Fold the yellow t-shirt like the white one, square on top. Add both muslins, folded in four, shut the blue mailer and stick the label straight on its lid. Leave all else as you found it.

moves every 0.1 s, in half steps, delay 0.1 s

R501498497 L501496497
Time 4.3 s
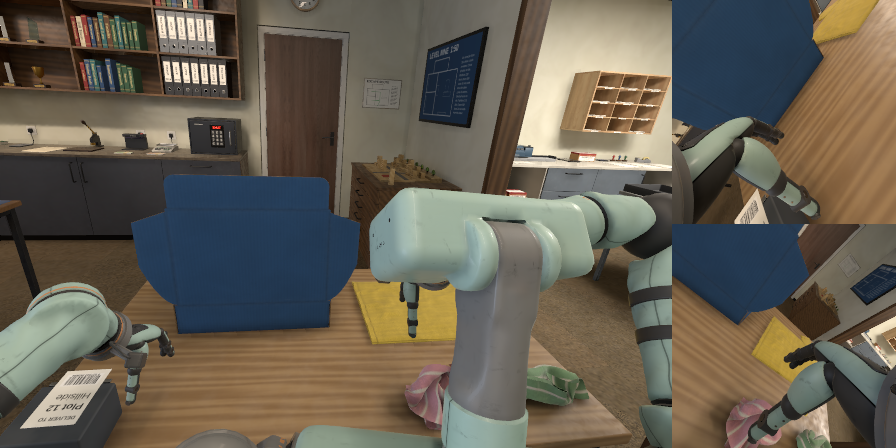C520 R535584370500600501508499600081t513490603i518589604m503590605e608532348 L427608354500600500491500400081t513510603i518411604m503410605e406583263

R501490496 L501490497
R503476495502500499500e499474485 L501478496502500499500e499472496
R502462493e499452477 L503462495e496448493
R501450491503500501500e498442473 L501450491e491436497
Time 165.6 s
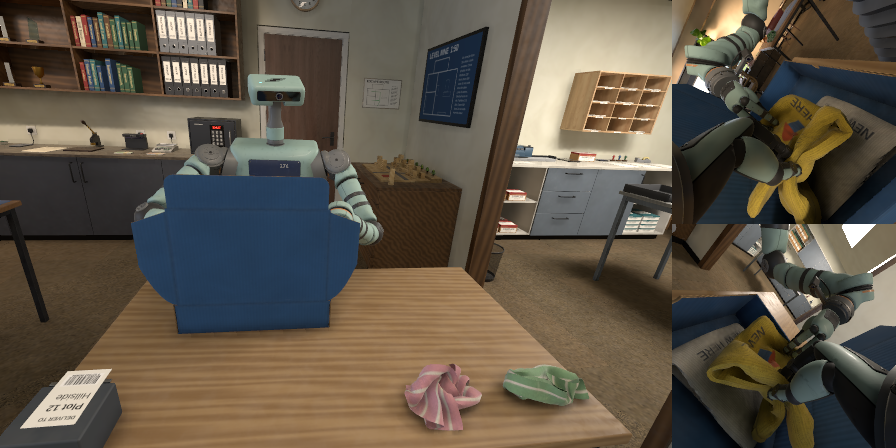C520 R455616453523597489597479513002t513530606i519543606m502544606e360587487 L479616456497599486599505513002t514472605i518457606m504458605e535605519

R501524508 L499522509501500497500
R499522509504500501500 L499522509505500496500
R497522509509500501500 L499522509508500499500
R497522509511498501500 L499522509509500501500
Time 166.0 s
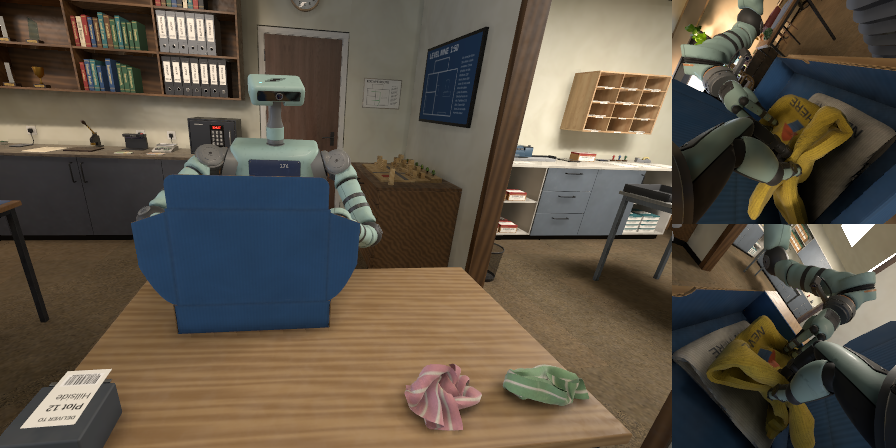C520 R455622454522597491597479513002t513530606i519543606m502544606e360591489 L479622457499599488599503513002t514472605i518457606m504458605e534607521

R499520511511498501500 L499522511511500501500
R500520513509498501500 L498520513510500499500e492508503
R498520513509498501500 L498518513510500499500
R498516513509498501500 L497514511508500499500
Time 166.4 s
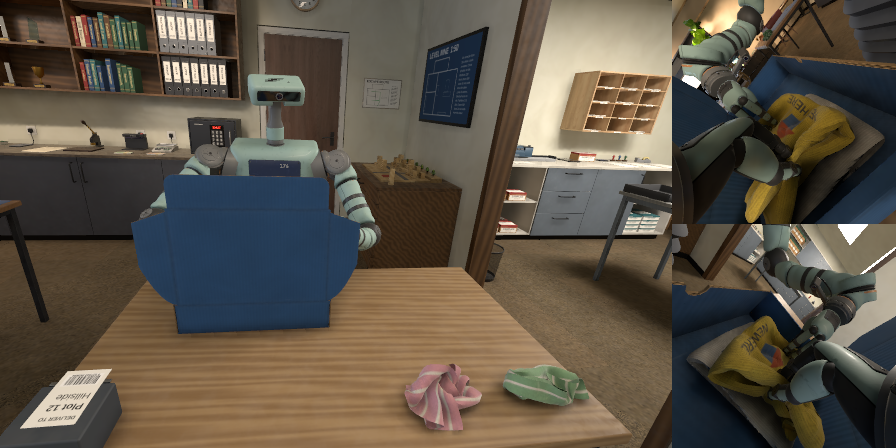C520 R455627457522598499597479513002t513530606i519543606m502544606e361593489 L478627460498600496599502513002t514472605i518457606m504458605e534609522

R499510511 L499510509506500500500
R500504506503498501500
hold
L501498502
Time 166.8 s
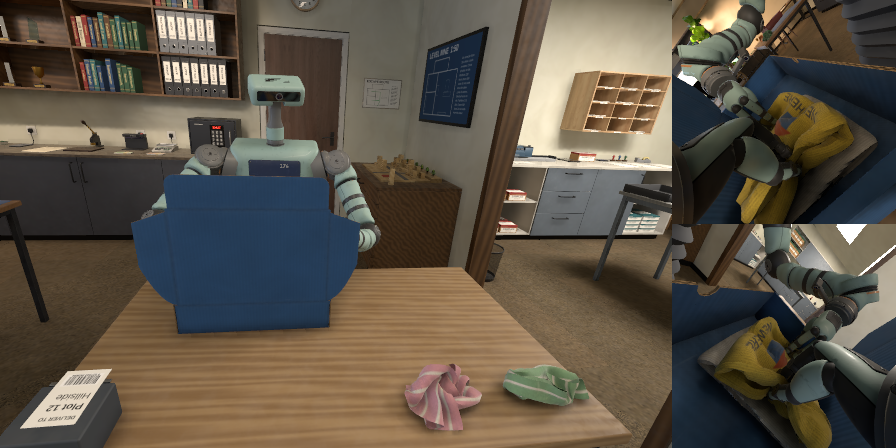C520 R455630458521598503597479513002t513530606i519543606m502544606e361594490 L478629461498600500599502513002t514472605i518457606m504458605e533609523

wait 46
R497498503 L504498505
R493498504499502503500 L506498506499500498500
R493498504499502504500 L507498508
R496496506 L507498508
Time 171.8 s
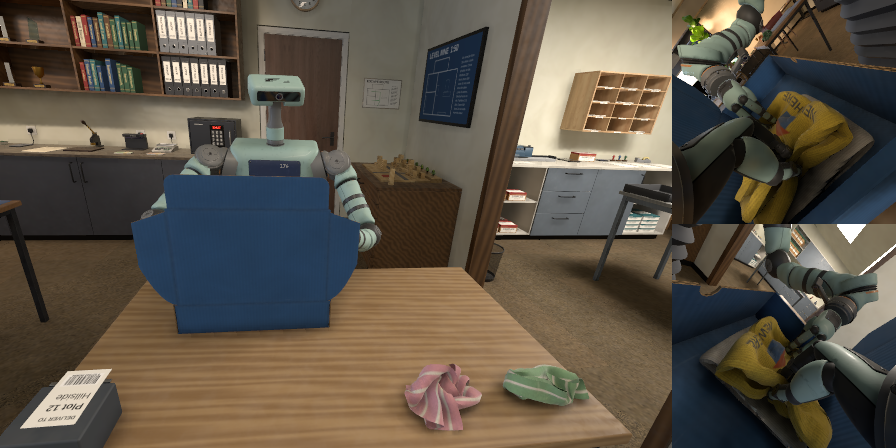C520 R454630458520598502597480512002t513530606i519543606m502544606e361594490 L479630462499600500599501513002t514472605i518457606m504458605e534609523

R496496506499500503500 L508498506
R494498506499500504500 L508498506499500498500
hold
hold
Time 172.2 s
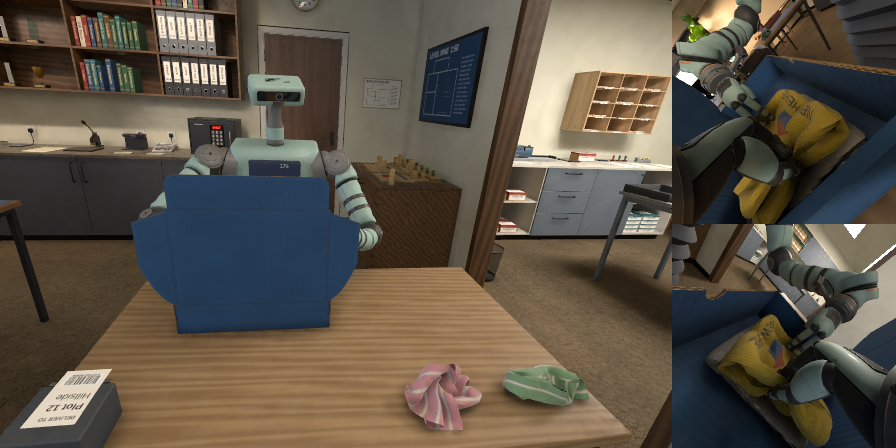C520 R453630459517598502598482512002t513530606i519543606m502544606e360593490 L480630463499600499599501513002t514472605i518457606m504458605e535609524

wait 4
R498496501
R496496501t503527488i497485492m502493495 L501496502501500497500t501475490i499514494m500504497
R494498502t501509495i499501499m502504498 L503496503t500491496i500499498m500494499
R492498501t500494498i499513499m501513499 L503496503501500496500t499505499i501485501m500487500
R492496501t499489499i499515500m501513500 L503496501501500496500t500509499i502485499m500485500
